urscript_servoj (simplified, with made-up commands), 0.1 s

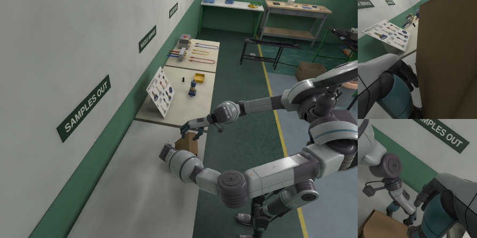R joints 56 26 -51 120 14 -90 52, 667 10 243, 27 4 -96, 95 13 27, 48, tips 21 24 153, 30 92 155, 6 92 154. L joints 87 30 -101 71 129 -36 -63, 779 22 47, 4 -17 -99, -24 96 -17, 50, tips 21 -23 153, 29 -93 155, 6 -93 154. Torso joints 553. Base. Camera 603 927 1166, 11 -75 -65, -98 -19 6
right: servoj([0.9800, 0.4601, -0.8953, 2.1031, 0.2395, -1.5718, 0.9055])
right: rq_move(152)
right: set_thumb([0.021, 0.024, 0.153])
right: set_index([0.030, 0.092, 0.155])
right: set_middle([0.006, 0.092, 0.154])
left: servoj([1.5200, 0.5318, -1.7706, 1.2310, 2.2450, -0.6259, -1.0958])
left: rq_move(148)
left: set_thumb([0.021, -0.023, 0.153])
left: set_index([0.029, -0.093, 0.155])
left: set_middle([0.006, -0.093, 0.154])
set_torso([0.553])
set_base([0.000, 0.000, 0.0000])

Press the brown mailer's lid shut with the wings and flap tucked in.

right: servoj([0.9787, 0.4604, -0.8972, 2.1028, 0.2324, -1.5669, 0.9077])
right: set_thumb([0.021, 0.023, 0.153])
left: servoj([1.5193, 0.5314, -1.7695, 1.2296, 2.2458, -0.6268, -1.0973])
left: set_thumb([0.022, -0.023, 0.153])
set_base([0.000, 0.000, -0.0003])
